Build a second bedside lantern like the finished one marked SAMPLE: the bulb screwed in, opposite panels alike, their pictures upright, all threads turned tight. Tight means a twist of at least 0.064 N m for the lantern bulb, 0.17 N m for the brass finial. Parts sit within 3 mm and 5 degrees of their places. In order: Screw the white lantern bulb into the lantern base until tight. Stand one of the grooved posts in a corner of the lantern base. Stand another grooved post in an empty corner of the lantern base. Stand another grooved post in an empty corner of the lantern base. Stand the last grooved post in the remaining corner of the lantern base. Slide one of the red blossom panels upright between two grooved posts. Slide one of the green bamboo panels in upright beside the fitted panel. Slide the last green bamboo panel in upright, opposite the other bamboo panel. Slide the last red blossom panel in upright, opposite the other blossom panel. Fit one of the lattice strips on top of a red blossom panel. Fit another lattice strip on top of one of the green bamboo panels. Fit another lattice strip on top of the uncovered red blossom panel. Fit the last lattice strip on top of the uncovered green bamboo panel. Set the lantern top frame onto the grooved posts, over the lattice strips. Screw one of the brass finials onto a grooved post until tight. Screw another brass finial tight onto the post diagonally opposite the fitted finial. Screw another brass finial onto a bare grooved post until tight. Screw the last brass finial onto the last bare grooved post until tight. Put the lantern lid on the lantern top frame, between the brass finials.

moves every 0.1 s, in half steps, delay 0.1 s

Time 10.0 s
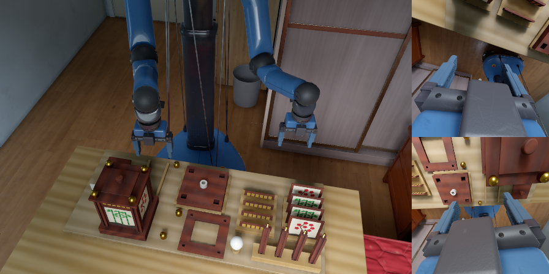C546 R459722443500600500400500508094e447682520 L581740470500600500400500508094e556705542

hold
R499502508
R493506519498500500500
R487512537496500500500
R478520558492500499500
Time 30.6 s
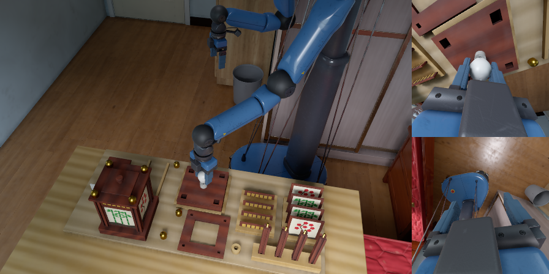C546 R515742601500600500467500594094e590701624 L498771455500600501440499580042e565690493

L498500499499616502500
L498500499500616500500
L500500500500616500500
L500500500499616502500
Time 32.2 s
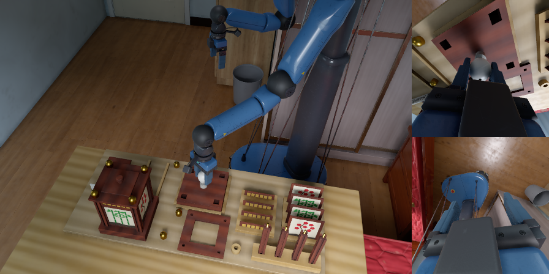C546 R515742601500600500467500594094e590701624 L498772455499600500566501424042e565690493

L500498500501500498510
hold
hold
hold
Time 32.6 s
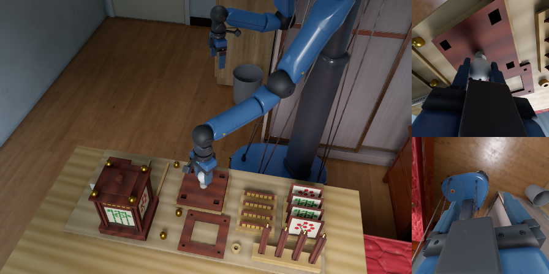C546 R515742601500600500467500594094e590701624 L498772455500600500565500424042e565690493

hold
hold
L502500501500494500500
L502500501500462500500
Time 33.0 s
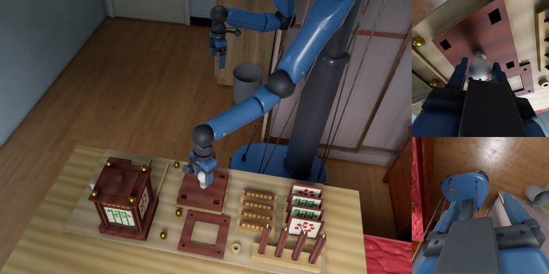C546 R515742601500600500467500594094e590701624 L498772454500600500566500425052e565690493

L500500500500426500500
L500498500500402500500
L500498500500390500500
L500500500500386500500
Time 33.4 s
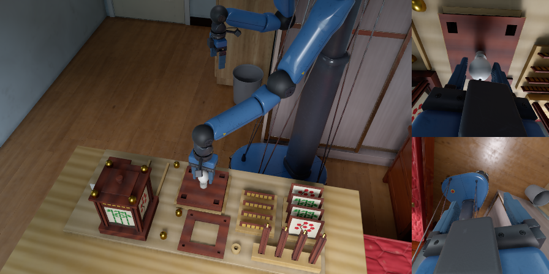C546 R515742601500600500467500594094e590701624 L498771454500600500597501475052e565690493

L500498500500384500500
L500498500503384499500
L502498501503384499500
L500498500500386500500
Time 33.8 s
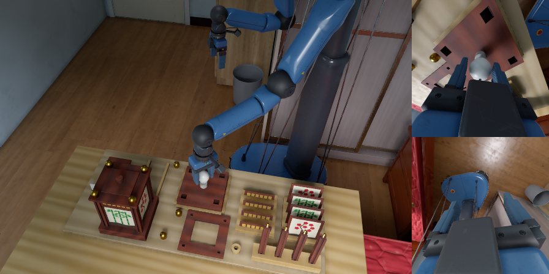C546 R515742601500600500467500594094e590701624 L498771454500600501580500560052e565690493

L500500500500386500500
L500498500501384498500
L500498500501384498500
L499498502500384500500
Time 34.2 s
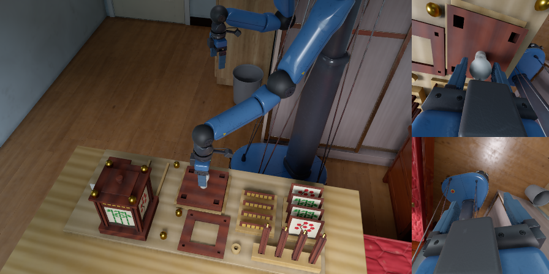C546 R515742601500600500467500594094e590701624 L498771454500600501503499600052e565690493

L502500501500384500500
L502500501500386500500
L500498500500384500500
L500498500500384500500
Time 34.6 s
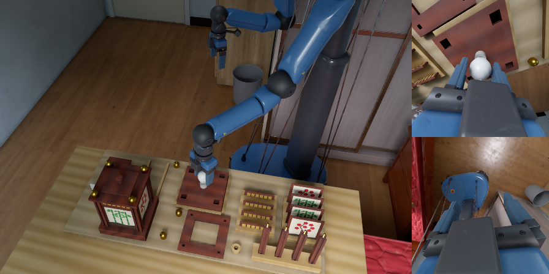C546 R515742601500600500467500594094e590701624 L498771455500600500424500565052e565690493

L498500499500384500500
L500500500502384501500
L500498500502384501500
L500500500501386498500
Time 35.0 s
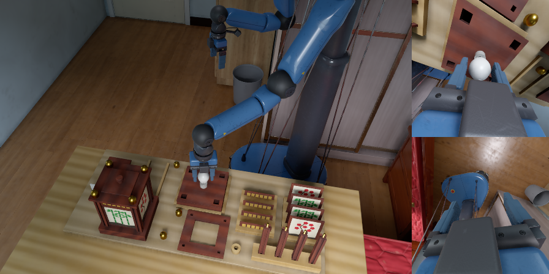C546 R515742601500600500467500594094e590701624 L498771455499600500402499482052e565690493

L500500500501384498500
L500500500500384500500
L502500501500384500500
L502498501500384500500
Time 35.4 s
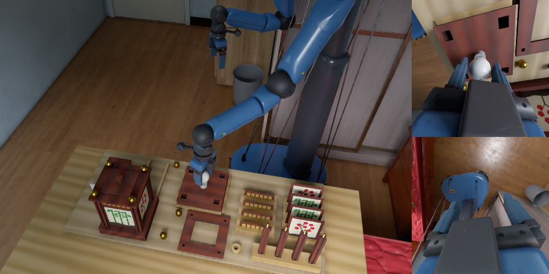C546 R515742601500600500467500594094e590701624 L498771454500600501452500412052e565690493

L500500500500388500500
L500500500500412500500
L500498500500440500497
L500500500500470500500
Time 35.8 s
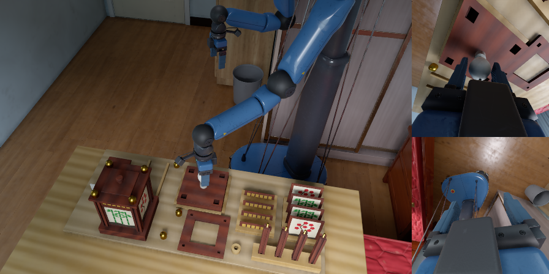C546 R515742601500600500467500594094e590701624 L498771455499600500525501403052e565690493

hold
L500498500500498500500
L500498500500500500497
hold
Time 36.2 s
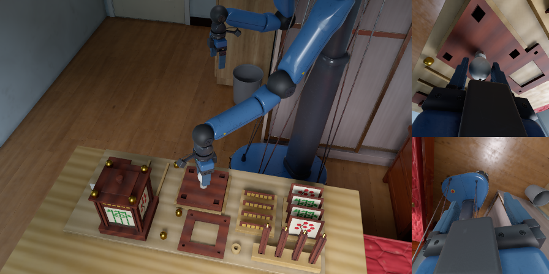C546 R515742601500600500467500594094e590701624 L498771454499600500534501406046e565690493

L500500500500500500497
hold
L500500500500500500497
hold
L500500500500508500500
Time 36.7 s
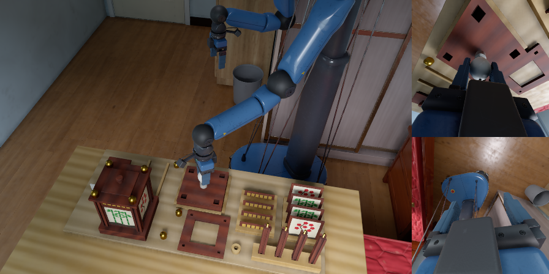C546 R515742601500600500467500594094e590701624 L498771455499600500533501406042e565690493

L500500500500540500500
L500502500500576500500
L500502500500598500500
L500502500500610500500
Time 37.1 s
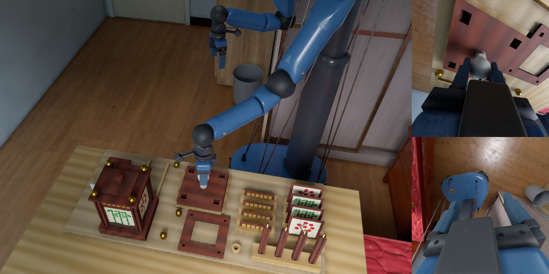C546 R515742601500600500467500594094e590701624 L498771455500600501493501400042e565690493

L501502498500614500500
L501502498499616502500
L501502498499616502500
L501502498499616502500
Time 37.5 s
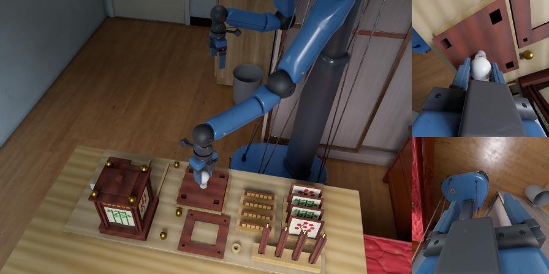C546 R515742601500600500467500594094e590701624 L498771455500600501419500442042e565690493

L501502498500616500500
L501502498500616500500
L501502498499616502500
L498502499499616502500
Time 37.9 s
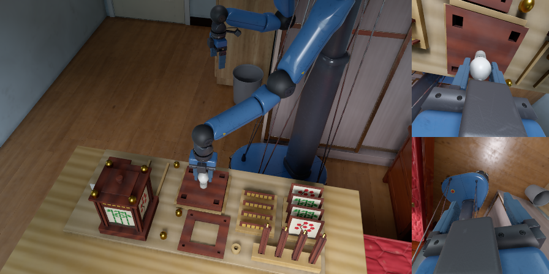C546 R515742601500600500467500594094e590701624 L498771455500600501404500527042e565690493

L498502499499616502500
L498502499499616502500
L501502498499616502500
L500502500500616500500
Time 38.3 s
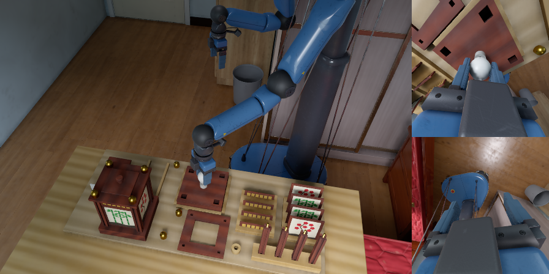C546 R515742601500600500467500594094e590701624 L498771455499600501461499592042e565690493

L500502500500614500500
L498502499499616502500
L498502499499616502500
L500502500499616502500
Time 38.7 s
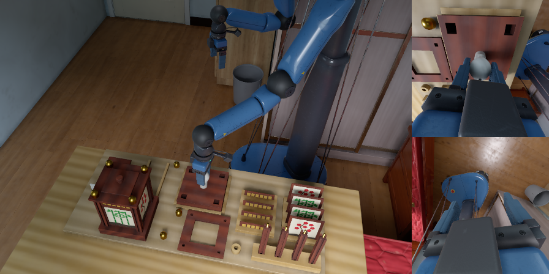C546 R515742601500600500467500594094e590701624 L498771455500600501547499588042e565690493

L500502500499616502500
L500502500497616501500
L500502500497616501500
L500502500500616500500
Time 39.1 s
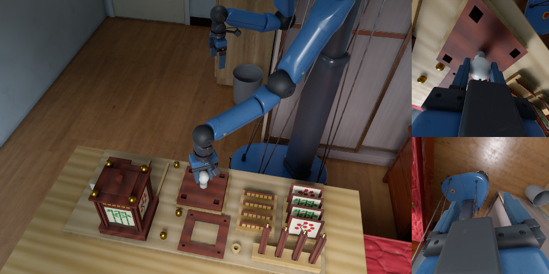C546 R515742601500600500467500594094e590701624 L498772455500600500598500519042e565690493

L500502500500616500500
L500502500499610502500
L500502500499588502500
L500502500500560500500
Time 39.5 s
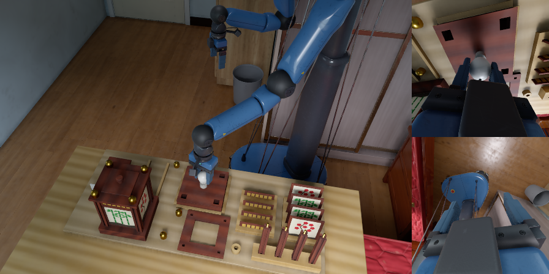C546 R515742601500600500467500594094e590701624 L498772455500600500579500438042e565690493

L500502500500530500500
hold
hold
L500502500500500500510
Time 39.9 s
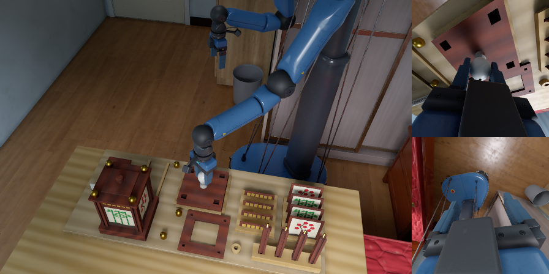C546 R515742601500600500467500594094e590701624 L498772455500600500565500424042e565690493

hold
hold
hold
hold
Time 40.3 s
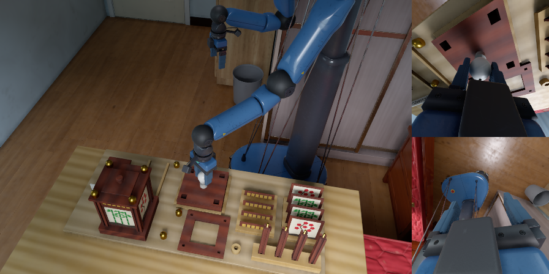C546 R515742601500600500467500594094e590701624 L498772455500600500564500423050e565690493

hold
L500498500500494500500
L500498500500472500500
L500498500500448500500
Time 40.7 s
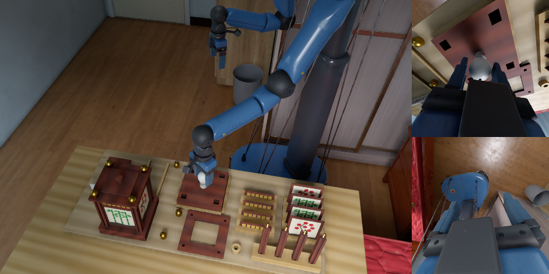C546 R515742601500600500467500594094e590701624 L498772455500600500568500427052e565690493

L500498500500420500500
L500500500500398500500
L500500500500388500500
L502498501500388500500
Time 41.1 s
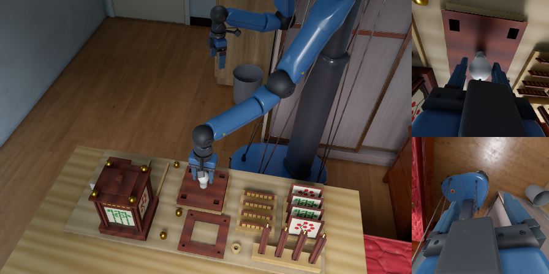C546 R515742601500600500467500594094e590701624 L498772455500600500599500484052e565690493

L502498501500388500500
L500500500500388500500
L500500500501388498500
L500498500501388498500
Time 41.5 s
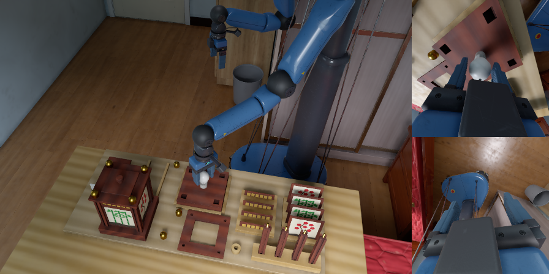C546 R515742601500600500467500594094e590701624 L498772455499600500576500565052e565690493

L500498500500388500500
L500500500500388500500
L500500500500388500500
L500498500500388500500
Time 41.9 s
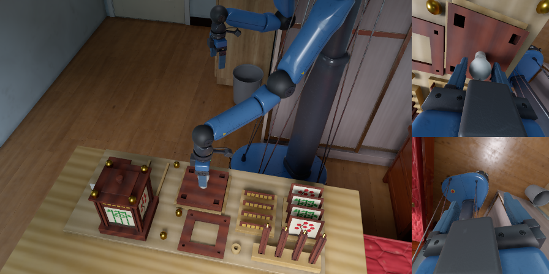C546 R515742601500600500467500594094e590701624 L498772454500600500500500600052e565690493

L500498500502388501500
L500500500502388501500
L500500500501388498500
L500500500501388498500
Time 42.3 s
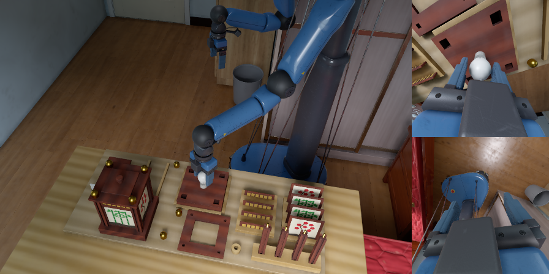C546 R515742601500600500467500594094e590701624 L498772454499600501424499565052e565690493

L500500500500388500500
L502500501500388500500
L502498501500388500500
L500498500500392500500
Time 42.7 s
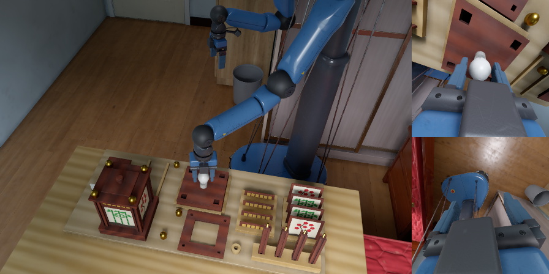C546 R515742601500600500467500594094e590701624 L498772454500600501401500483052e565690493

L500500500500414500500
L500500500500442500497
L500500500500470500500
hold
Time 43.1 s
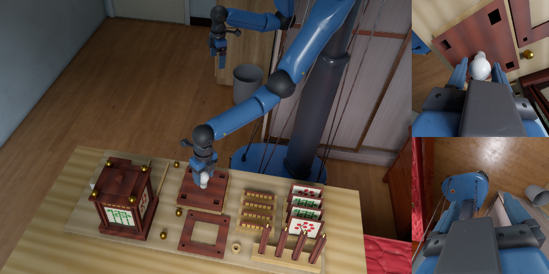C546 R515742601500600500467500594094e590701624 L498772454499600500426500433052e565690493

L500500500500500500497
hold
L500498500500500500497
hold
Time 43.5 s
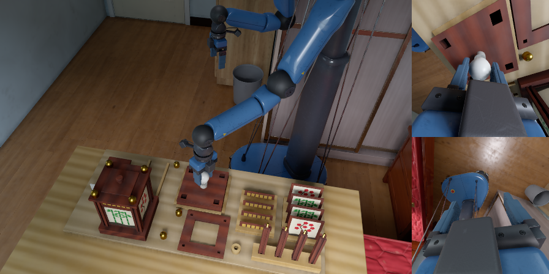C546 R515742601500600500467500594094e590701624 L498772454500600500427500431043e565690493

L500498500500500500497
hold
hold
L500500500500508500500
L500500500500550500500
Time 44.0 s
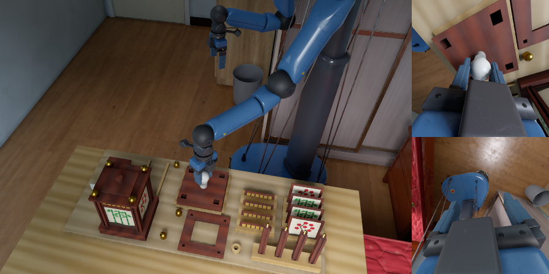C546 R515742601500600500467500594094e590701624 L498772455500600500427500432042e565690493

L500502500500594500500
L500502500500612500500
L500502500500614500500
L500502500500616500500
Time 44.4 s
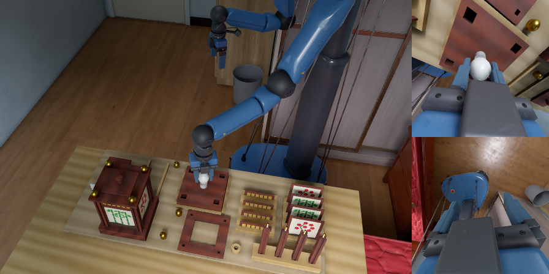C546 R515742601500600500467500594094e590701624 L498772455500600500400500495042e565690493

L500502500499616502500
L500502500499616502500
L500502500500616500500
L500502500500616500500
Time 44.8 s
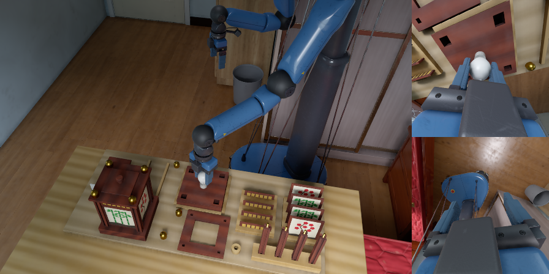C546 R515742601500600500467500594094e590701624 L498772455499600500434499575042e565690493

L500502500500616500500
L500502500500614500500
L500502500500616500500
L500502500499616502500
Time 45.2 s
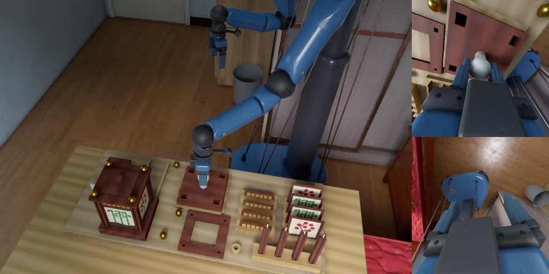C546 R515742601500600500467500594094e590701624 L498772455500600501517499599042e565690493

L500502500499614502500
L501502498500616500500
L501502498500616500500
L500502500499616502500
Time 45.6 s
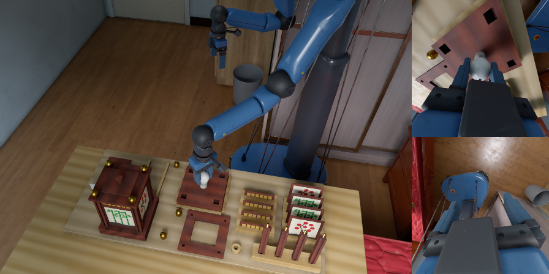C546 R515742601500600500467500594094e590701624 L498772455500600501587500548042e564690492

L500502500499616502500
L500502500499616502500
L500502500499612502500
L500502500500590500500
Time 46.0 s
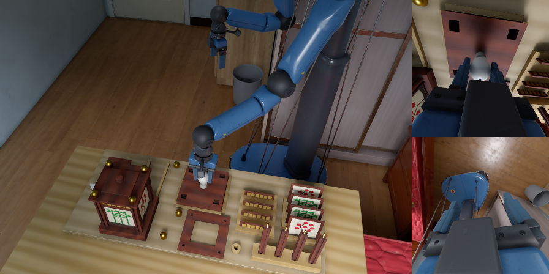C546 R515742601500600500467500594094e590701624 L498772455499600501593501463043e565690493

L502500501500564500500
L502500501500544500500
L500500500500528500500
L500500500500514500500
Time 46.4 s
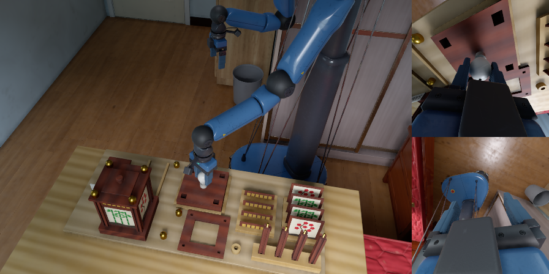C546 R515742601500600500467500594094e590701624 L498772455500600501568501427042e565690492

hold
hold
L500500500499502502514
hold
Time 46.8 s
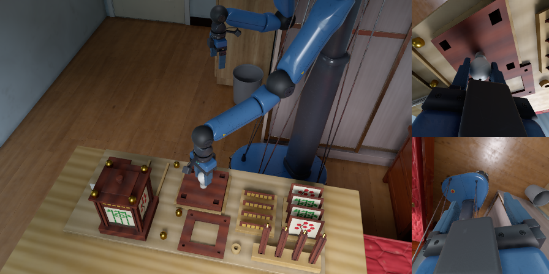C546 R515742601500600500467500594094e590701624 L498772455500600501565501424042e564690492

L500500500500500500500
hold
L500498500
L502488501
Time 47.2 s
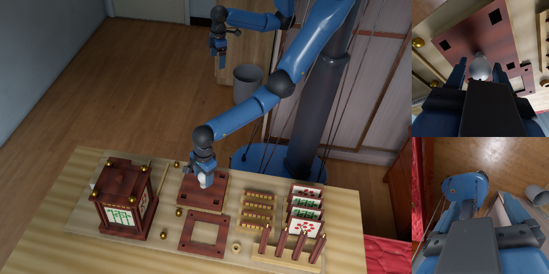C546 R515742601500600500467500594094e590701624 L498773455500600501565501424056e565690492

L502474501
L501454498
L501434496500498500497
L507426487501490498500
